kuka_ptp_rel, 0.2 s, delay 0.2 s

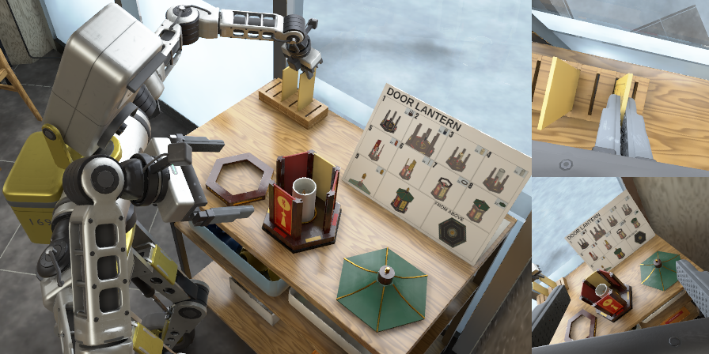R joints 114 60 -39 125 -76 91 58, 322 -167 547, 73 49 -48, 43 -87 -24, 110. L joints 109 78 -115 77 -104 71 50, 462 605 168, 23 32 -92, 74 -67 -4, 3. Torso joints 416. Base. Camera 410 -696 1133, -4 67 -74, 100 5 -1

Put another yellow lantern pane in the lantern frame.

L: PTP_REL {A1 2.21, A2 0.15, A3 2.43, A4 8.59, A5 -1.57, A6 7.71, A7 9.76}
L: GRIP(0.1)
